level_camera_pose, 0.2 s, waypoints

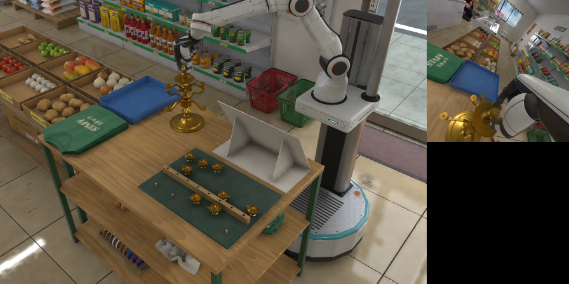R -149 907 1767, -1 100 0, -55 0 84, 12, tips 17 42 177, 26 88 179, 9 63 99, -14 58 88, -31 57 79. Base. Camera 2041, -1 61 79, 100 1 0
R463727692499600500445500584012t500500500i500500500m500500500r500500500l500500500 B500500500

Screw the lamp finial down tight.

R463727691500600500446501584000t506505498i497497498m500500499l501501500
